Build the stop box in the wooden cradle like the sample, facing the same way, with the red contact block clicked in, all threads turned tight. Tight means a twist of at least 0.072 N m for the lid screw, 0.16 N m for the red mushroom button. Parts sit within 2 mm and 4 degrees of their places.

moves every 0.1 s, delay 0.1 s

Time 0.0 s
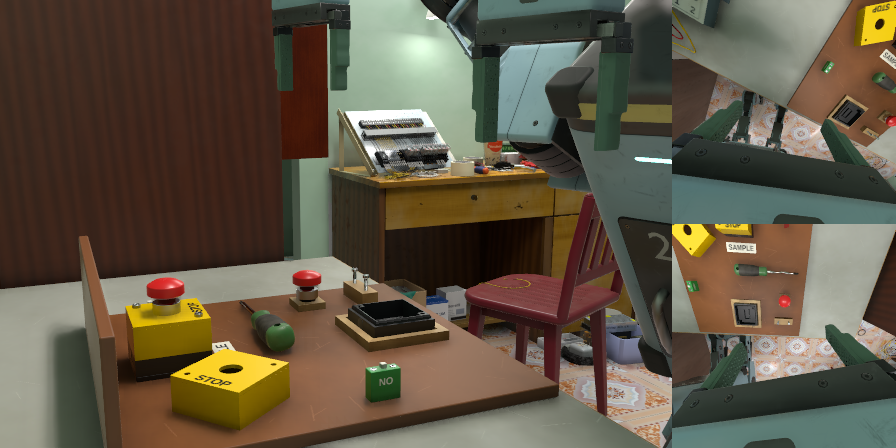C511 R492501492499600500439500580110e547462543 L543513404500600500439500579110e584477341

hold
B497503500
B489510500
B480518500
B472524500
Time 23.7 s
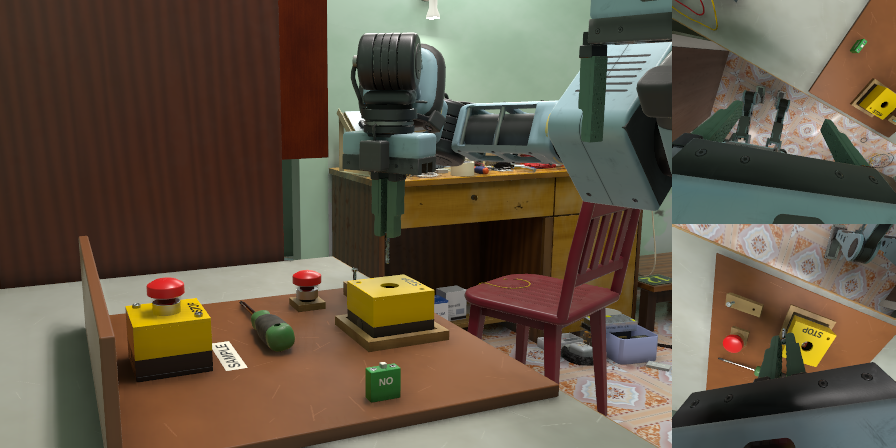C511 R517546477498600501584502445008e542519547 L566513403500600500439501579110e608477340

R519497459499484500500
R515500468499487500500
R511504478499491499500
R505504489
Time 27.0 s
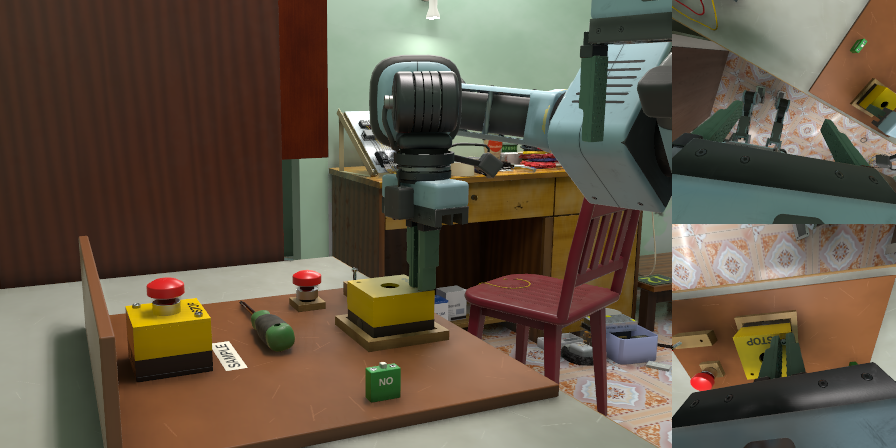C511 R525559460500600500538500408008e532507537 L566513403500600500439500579110e608477340

R500502500500556500500
R500502499500556500500
R500502499500556500500
R499501500500557500500
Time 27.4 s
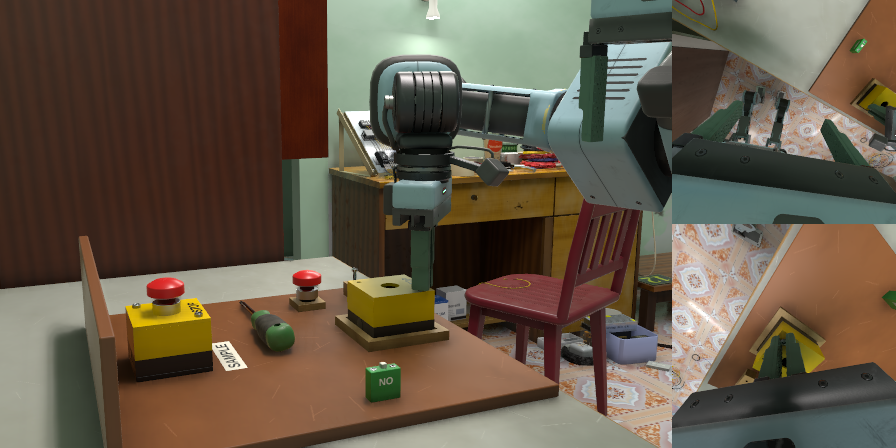C511 R525559460499600500458500409008e532507537 L566513403500600500439500579110e608477340

R499501500500556500500e499503500
R499501500500557500500
R499501500500556500500
R499501499500556500500
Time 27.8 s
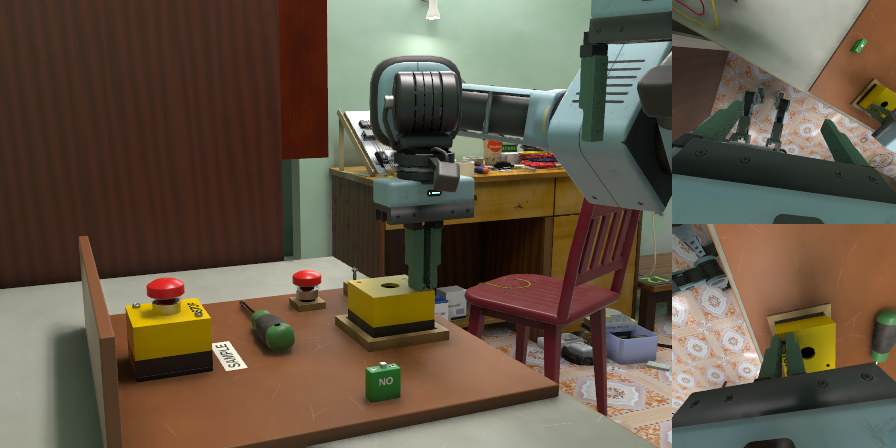C511 R525559460500600500404499471008e532508537 L566513403500600500439500579110e608477340

R499501499500556500500
R499501499500556500500
R499501500500557500500
R499501500500556500500
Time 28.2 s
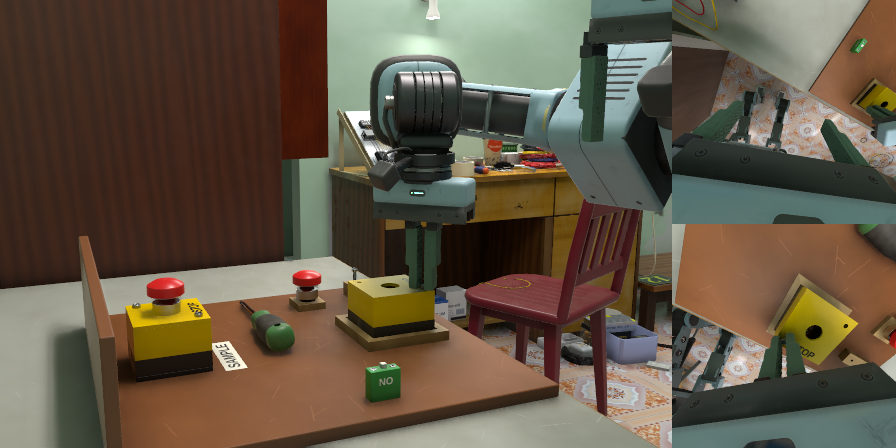C511 R525559460500600500414500552008e532507537 L566513403500600500439500579110e608477340

R499501500500557500500
R499500499500556500500
R499500499500556500500e499501500
R499500500500557500500
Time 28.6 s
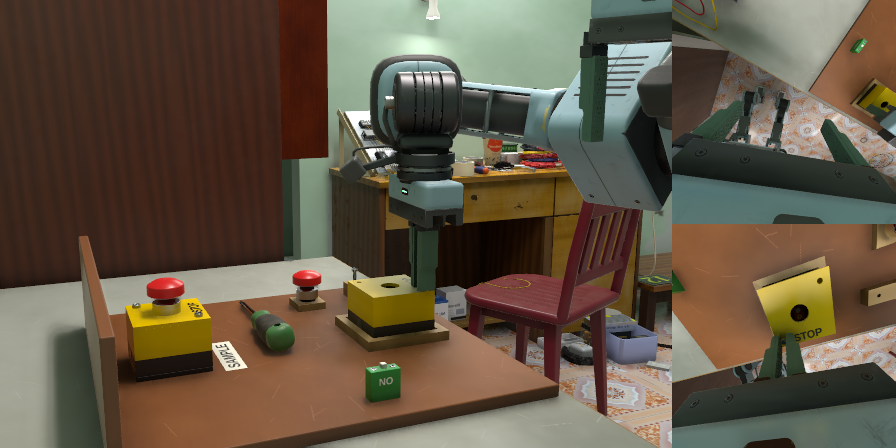C511 R525559460500600500480500598008e532506537 L566513403500600500439500579110e608477340

R499500500500556501500
R499500500500556501500
R499500500500555500500
R499500499500555500500
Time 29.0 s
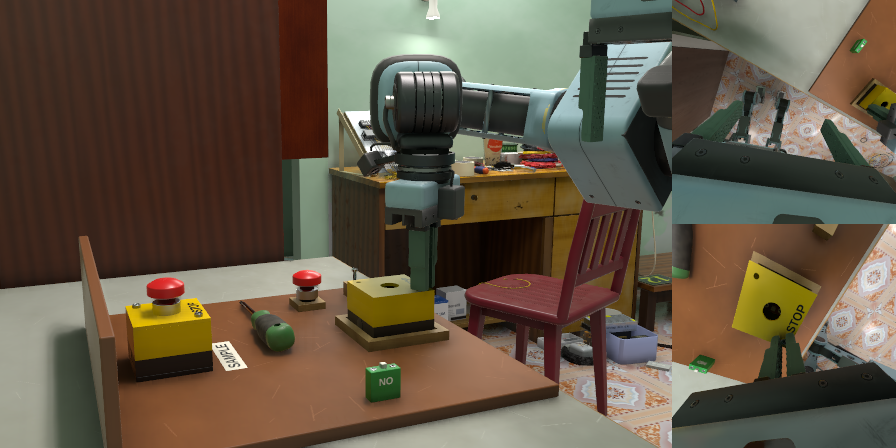C511 R525559460499600500560500580008e532507537 L566513403500600500439500579110e608477340

R499500499500552501500e499502500
R499500500500533501500
R500500500500512500500
hold
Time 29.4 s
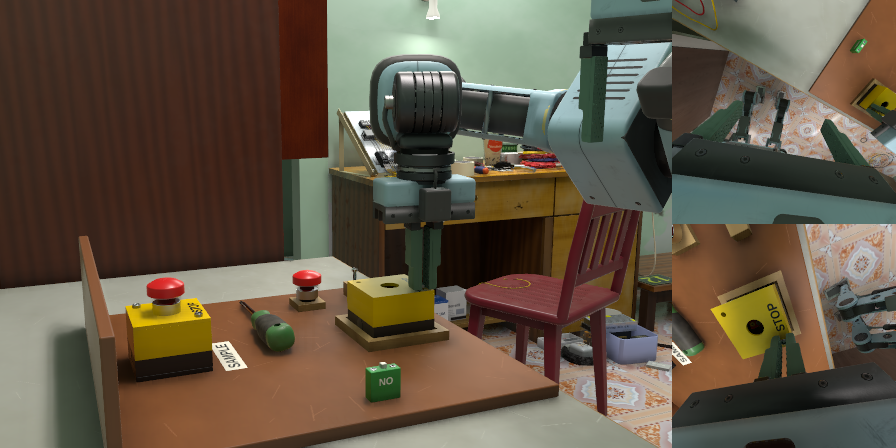C511 R525559459499600500597501523008e532507536 L566513403500600500439501579110e608477340

hold
R500500500500500500510
R500500500500500500506
hold
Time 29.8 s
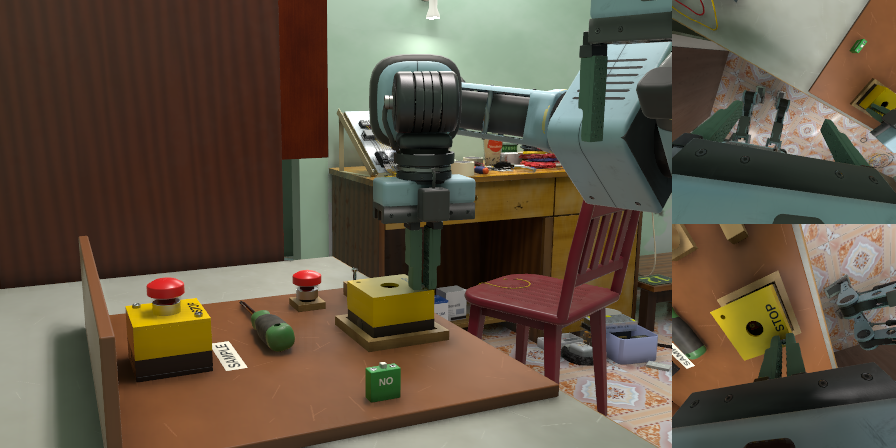C511 R525559459500600500598500521009e532507536 L566513403500600500439500579110e608477340

hold
R500500500500496500500
R500500500500477500500
R500500500500456500500
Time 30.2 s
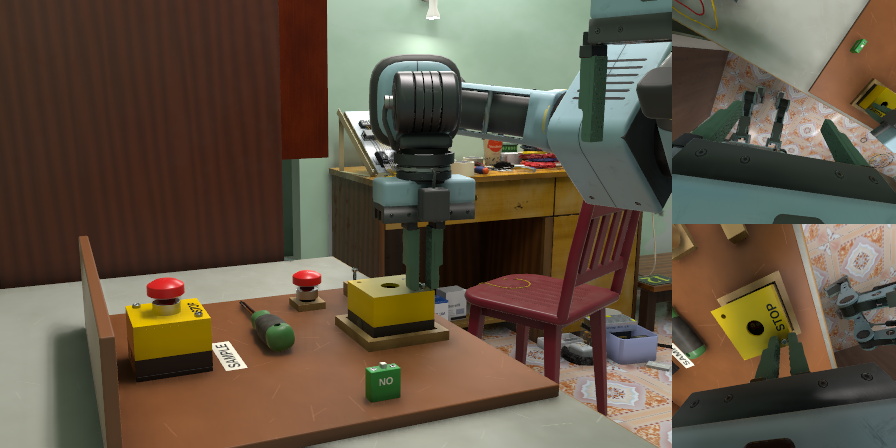C511 R525559459500600500597500523014e532507536 L566513403500600500439500579110e608477340

R500500500500446500500
R500500500500445500500
R500500500500444500500
R500500500500444500500
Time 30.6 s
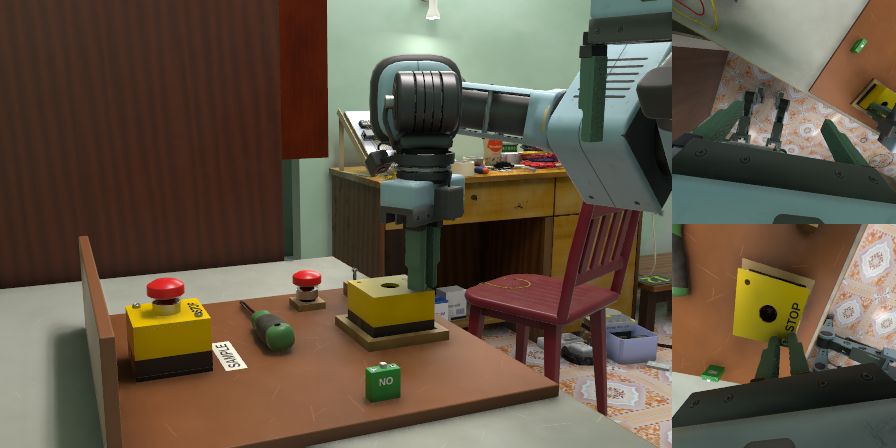C511 R525559459499600500557500582014e532506536 L566513403500600500439500579110e608477340

R500500500500444500500
R500500500500445500500
R500500500500444499500
R500500500500444499500e499503500
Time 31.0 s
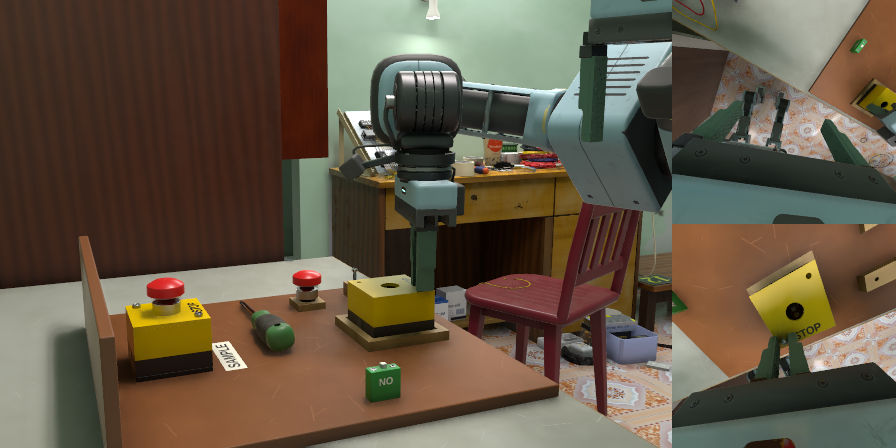C511 R525559459499600500477500597014e532506537 L566513403500600500439500579110e608477340

R500500500500445500500
R500501501500445500500
R500500500500445500500
R500500500500444500500
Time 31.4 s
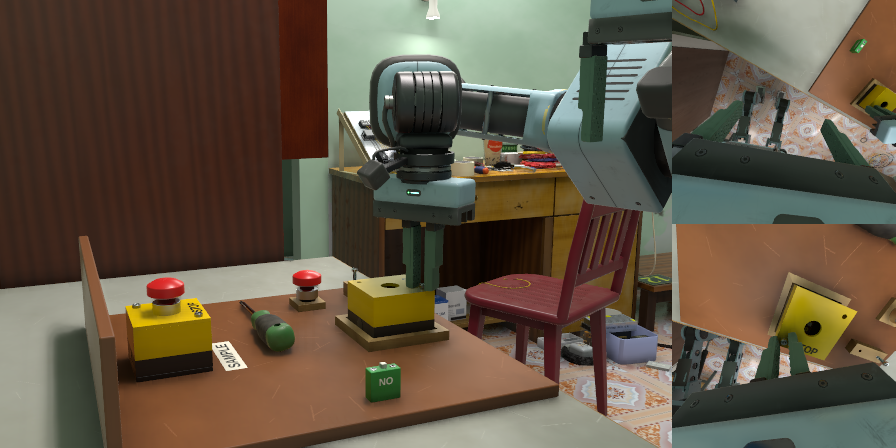C511 R525559460500600500412500548014e532507537 L566513403500600500439500579110e608477340

R500500500500444500500
R500500500500444500500
R500500500500445500500
R500500500500445500500
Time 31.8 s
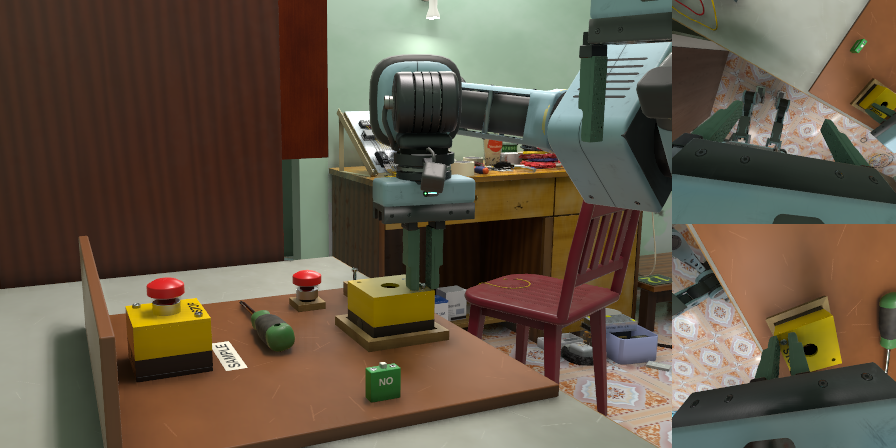C511 R525559460500600500406500467014e532507537 L566513403500600500439500579110e608477340

R500500500500444500500e499503500
R500500500500444500500
R500500501500444500500
R499499500500444500500
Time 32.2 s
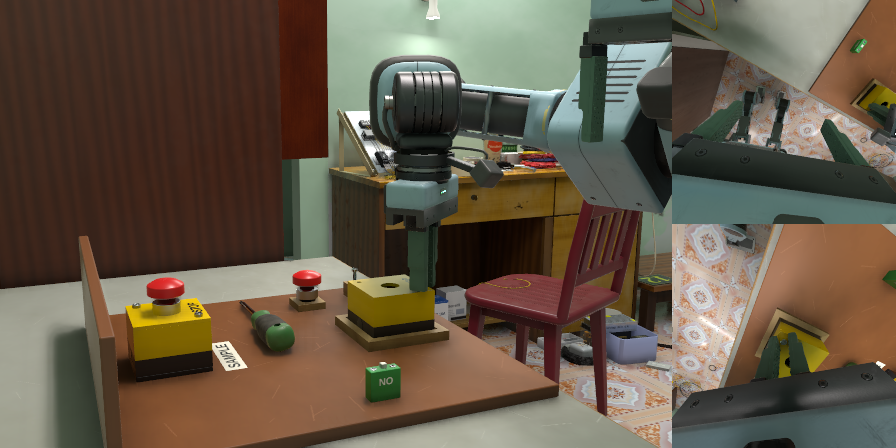C511 R525559460500600500461500408014e532507537 L566513403500600500439500579110e608477340

R500500500500445500500
R500500500500445500500
R500500500500444500500
R500500500500444500500
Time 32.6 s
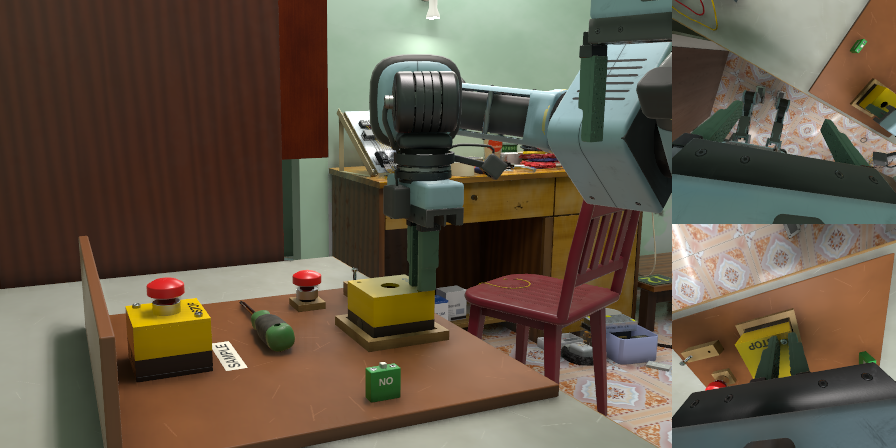C511 R525559460499600500542500409014e532507537 L566513403500600500439500579110e608477340

R500500500500444500500
R500500500500449500500
R500500500500468500500
R500500500500488500500
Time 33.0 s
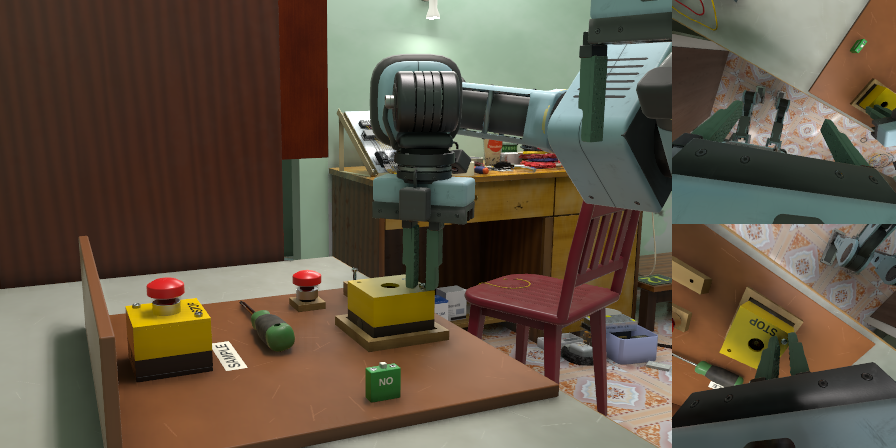C511 R525559460499600500595501468014e532507537 L566513403500600500439500579110e608477340

hold
R500500500500500500486
hold
hold
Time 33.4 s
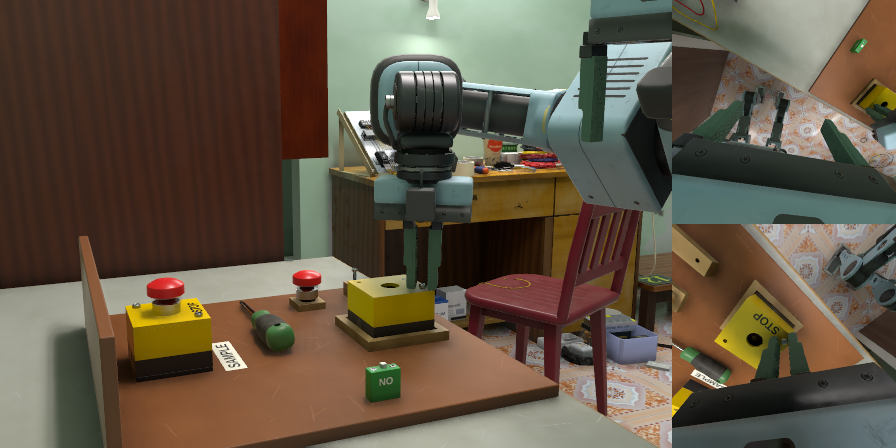C511 R525559460499600500598501479014e532507537 L566513403500600500439500579110e608477340

hold
R500500500500504500500
R500500500499524500500e500504501
R500500500499544500500
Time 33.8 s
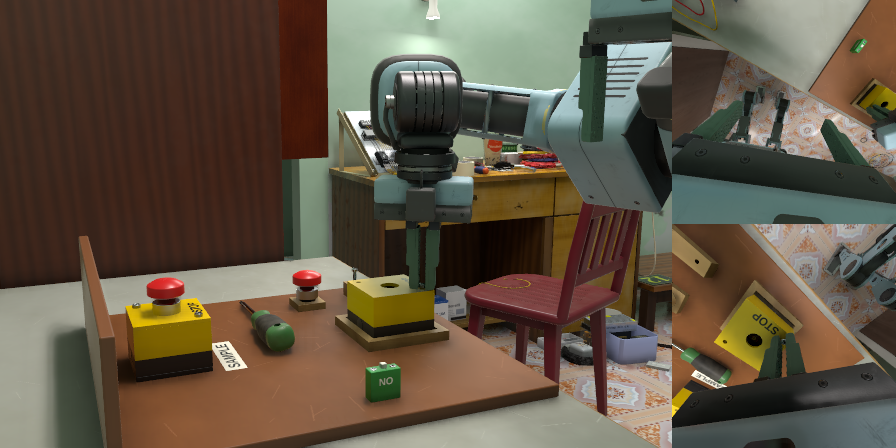C511 R525559460499600500597501477008e532507537 L566513403500600500439500579110e608477340

R500500500500553500500
R500500500500555500500
R500500500500556500500
R500500500500556500500
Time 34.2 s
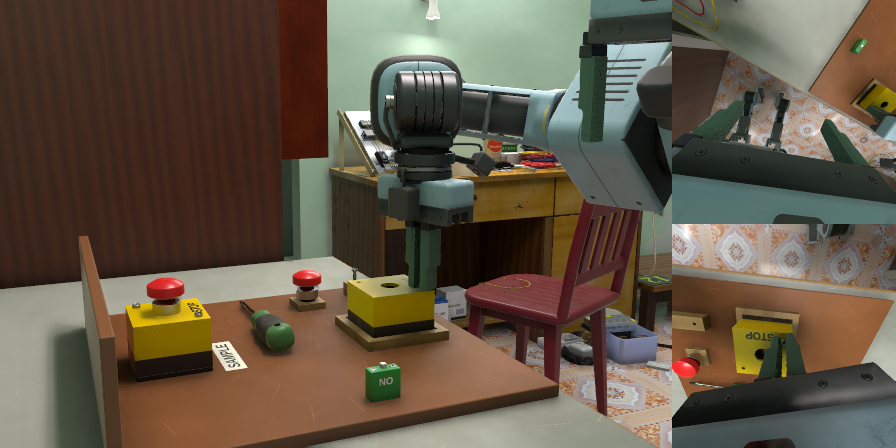C511 R525559460499600500557500418008e532507537 L566513403500600500439500579110e608477340

R500500500500556500500
R500500500500556500500e499502500
R500500500500556500500
R500500500500555500500
